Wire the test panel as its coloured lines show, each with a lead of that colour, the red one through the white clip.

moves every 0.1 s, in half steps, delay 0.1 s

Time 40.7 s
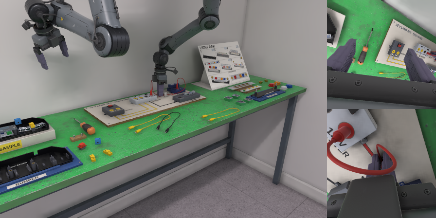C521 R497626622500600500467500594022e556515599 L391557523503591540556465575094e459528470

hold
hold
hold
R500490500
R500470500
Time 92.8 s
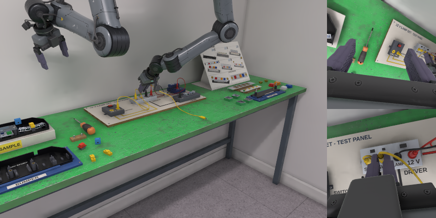C521 R472610597459577550577500563011e572527573 L391557523503591540556465575094e459528470

hold
R501512499
R501522499
R500522500
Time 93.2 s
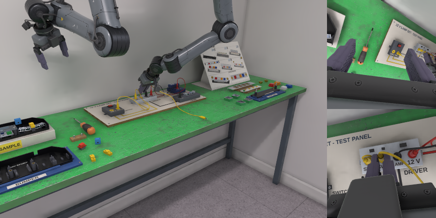C521 R472613597460577550577500563011e571527572 L391557523502591540556465575094e459528470

R499516501
R500514500
R501516499
R504518496
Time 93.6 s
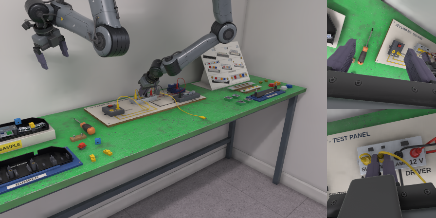C521 R472615597459576550577500563011e570528571 L391557523502591540556465575094e459528470

R506520494
R507520493
R507522493
R508524491
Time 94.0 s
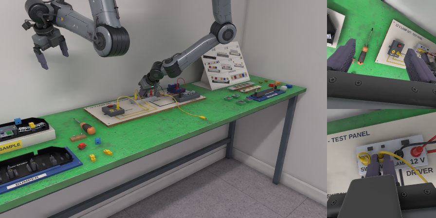C521 R472617597458575551577500563011e569528570 L391557523502591540556465575094e459528470

R508522491
hold
hold
R507516493
R506508497
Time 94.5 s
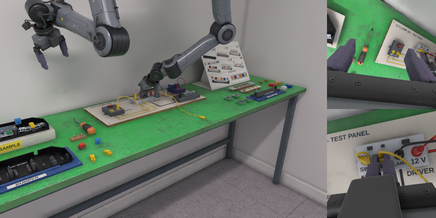C521 R472618597458575551578500563011e569529569 L391557523502591540556465575094e459528470

R504502499
R503498500
hold
hold
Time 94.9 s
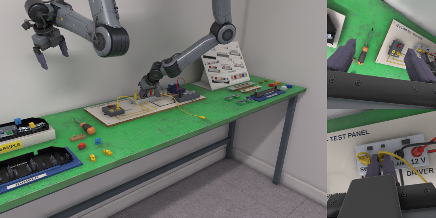C521 R472618597459576550577500564011e569529570 L391557523502591540556465575094e459528470

R503498500500500500512
hold
hold
hold
hold
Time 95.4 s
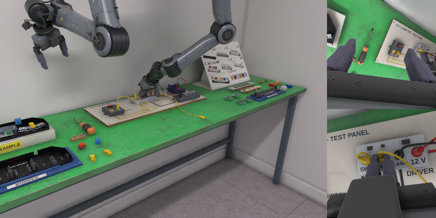C521 R472618597459576550577500564011e569528570 L391557523502591540556465575094e459528470

hold
R506490491
R518472476
R533454463497498503500e550484506
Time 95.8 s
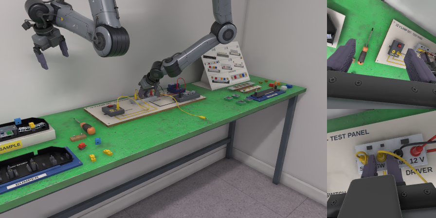C521 R473616596459576550577500564023e572528570 L391557523502591540556465575094e459528470

R543440453490494510500e574470513
R548434454482488519500e596450521
R549436458471482527500e607426537
R546446461459478530500
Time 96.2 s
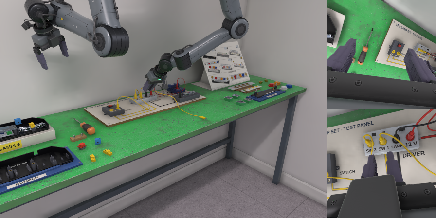C521 R481604587451576542574511567023e586521573 L391557522503591540556465575094e459529470

R546458461451476525500
R548472460446474515531
R550484460446474506500
R553494460445474499500
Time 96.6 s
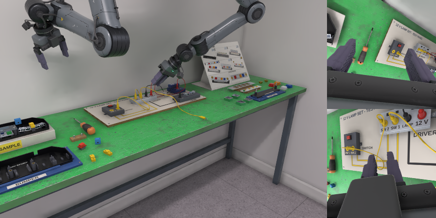C521 R491595578433574506557546568023e603504582 L391557523503591540556465575094e459528470

R555502461445474491500
R558504464449472481500
R559506465453472474500
R559506465457474467500
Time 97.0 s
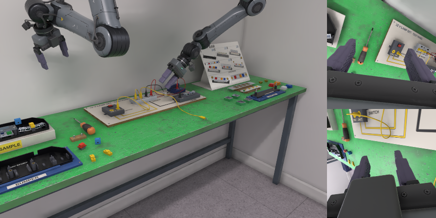C521 R505594568443572460549569554054e602497591 L391557523503591540556465575094e459528470

R560506467461474459500e445512542
R560506470468474455500
R560508472475472451500
R562512474481472448500
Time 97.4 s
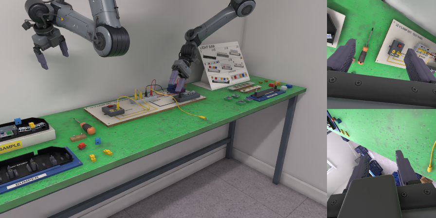C521 R518595561475570433560565546054e590501599 L391557523502591540556465575094e459528470

R561516478489472448500e417522534
R561520478499472446500e406512539
R561528481508472446500e394508537
R559540485515472447500e384512527
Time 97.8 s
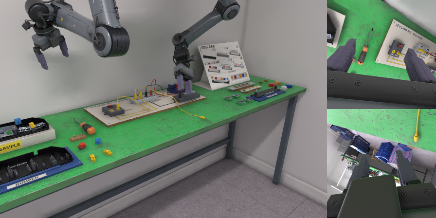C521 R531599555517567428571542556054e571504607 L391557523502592540556465575094e459528470

R558552487521472450500e377520511
R552554489524474459500e388526491
R541552495522478469500e415532473
R527538498517486480500e447528471
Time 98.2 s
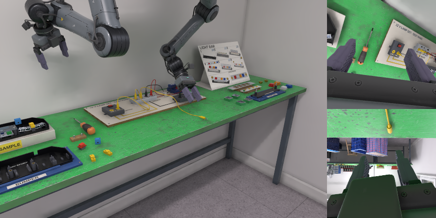C521 R542609552549565442569512572054e552508607 L391557523502592540556466575094e459528470

R510518498508494491500
hold
hold
hold
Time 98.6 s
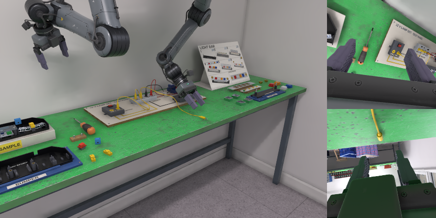C521 R546614552559564450564500576054e545511603 L391557523502591540556465575094e459528470

R508514494500500500481
R515530490500502500500
R520540486
R518540487501502501500
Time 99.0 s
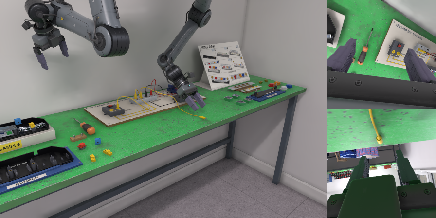C521 R547617551558564450565500576049e545513602 L391557523503591540556465575094e459528470

R511536491
R507530496
R503520497
R501510499500500500466
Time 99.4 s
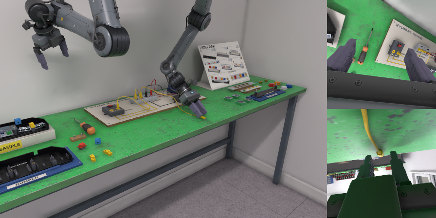C521 R550625549558565450566500575035e544517597 L391557523502591540556465575094e459528470

hold
hold
hold
hold
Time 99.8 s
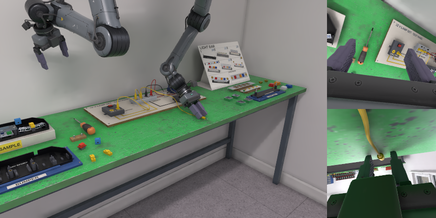C521 R550626548558564450566500575034e543518596 L391557523502591540556465575094e459528470

hold
hold
hold
R497498497
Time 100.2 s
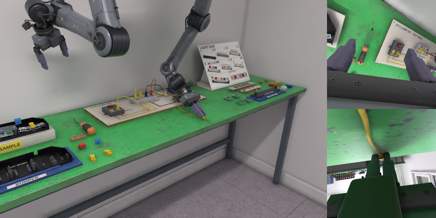C521 R550626549558564450566500576010e543518596 L391557523503591540556465575094e459528470

R487474496494504506500
R476444493487508513500
R459422496483514523500e560450556
R443416492478518531500e570444554
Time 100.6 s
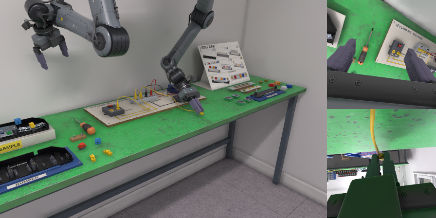C521 R546618547551565444568509573010e548514600 L391557523503591540556465575094e459528470

R423428487476522541500
R408446486479524550500
R398468487488524555500
R394484489494526558500
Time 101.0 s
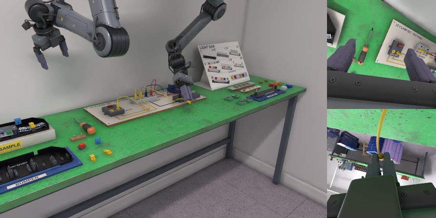C521 R526604545513568428569546556010e567503608 L391557523503591540556465575094e459529470

R392492490502526558500e555496484
R394494494512524556500e548500480
R391494497522524555500e544508473
R391496497529524551500e536516468
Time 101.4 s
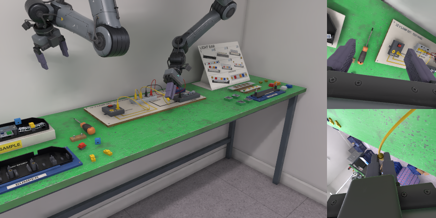C521 R505602544476570433555567550010e575503606 L391557523503591540556465575094e459528470

R390496499536524546500e524526464
R390494501544526540500e512534459
R393494504550524532500
R394494503554524525500
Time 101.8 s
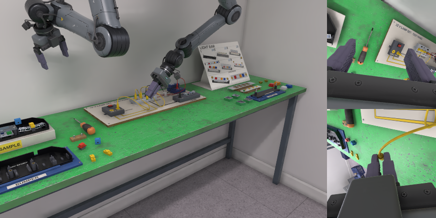C521 R481600544443572461543566561010e580508598 L391557523503591540556465575094e459528470

R394496503557524516500
R397496503558524506500e424568434
R400498505558524495500e392566431
R405504505556522485500e366560425
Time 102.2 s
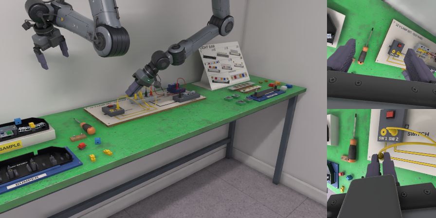C521 R458599546433574503549541577010e570521586 L391557522502592540556465575094e459528470

R421522504549520481500e362544424
R439538505539516480500e376526427
R462548510527512481500e410512440
R479548510517508486500
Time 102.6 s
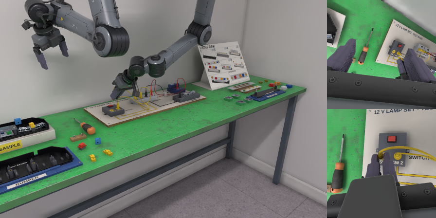C521 R442606548448576538564505577010e538531568 L391557522502592540556466575094e459528470

R493530504508504491500
hold
R500500500
hold
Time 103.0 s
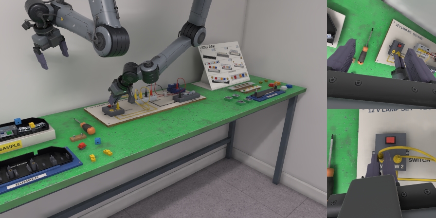C521 R441610549451577542565500576010e534531565 L391557523503591540556465575094e459528470

R500502500
R499512501
R499520501
R499520499
R501516499
